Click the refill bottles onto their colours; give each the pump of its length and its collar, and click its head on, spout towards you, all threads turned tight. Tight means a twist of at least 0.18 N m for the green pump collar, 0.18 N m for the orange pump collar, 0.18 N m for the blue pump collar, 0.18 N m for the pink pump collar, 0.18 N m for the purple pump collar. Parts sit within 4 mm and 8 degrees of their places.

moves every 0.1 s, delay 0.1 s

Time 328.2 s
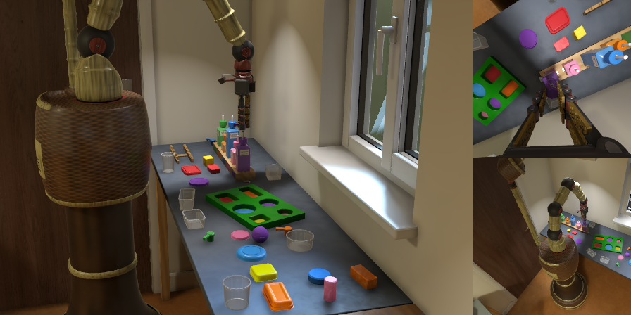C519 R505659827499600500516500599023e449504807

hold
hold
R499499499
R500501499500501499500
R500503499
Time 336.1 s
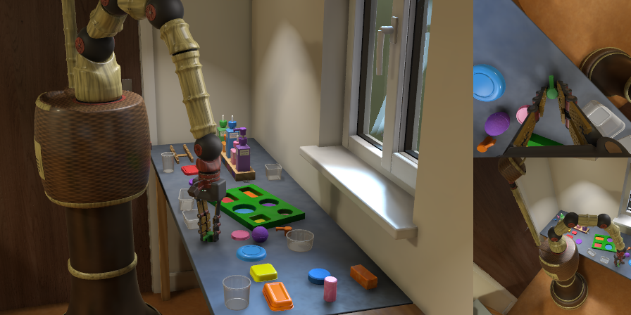C519 R481707687500600500413500549023e449543718

hold
hold
hold
R498498501
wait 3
R499481504
R498464510500501500500
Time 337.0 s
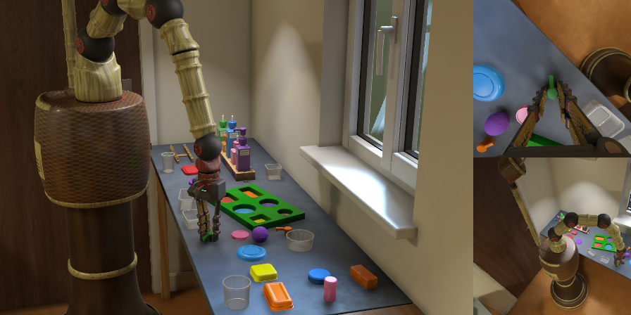C519 R481707687500600500413500549023e448543718

R498456527500503500500
R495461547500505501500
R495472560500507501500
R496483566501507500500
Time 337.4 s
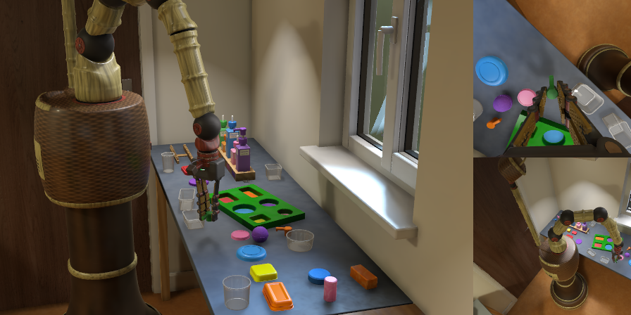C519 R480692698500600499415501552023e446527728

R495490568502507500500
R495490567501507500500
R494490568501507500500
R494490569501507500500
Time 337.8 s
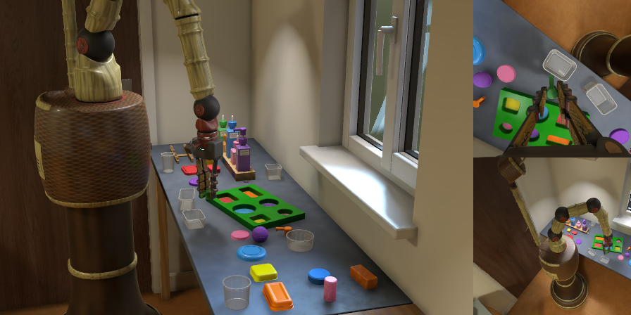C519 R478686726500600499421501561023e448518744

R493490570502507500500
R494489569502507500500
R494490569501507500500
R495490569501507500500
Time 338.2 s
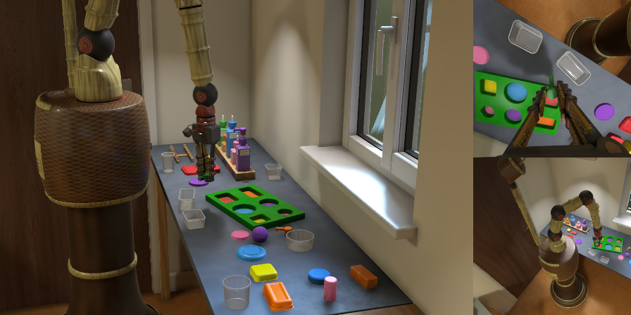C519 R475682755500600499427501569023e449512763

R496490569502507500500
R496489569502507500500
R498489569501507500500
R500490570501507500500
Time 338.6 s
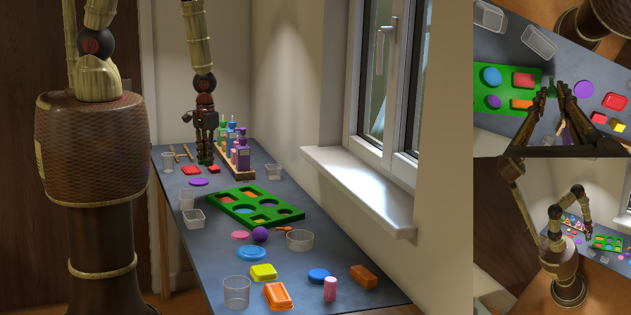C519 R473678783500600499435501576023e448507784

R502490570502508500500
R504489569502508500500
R505489568502507500500
R507489568502507501500
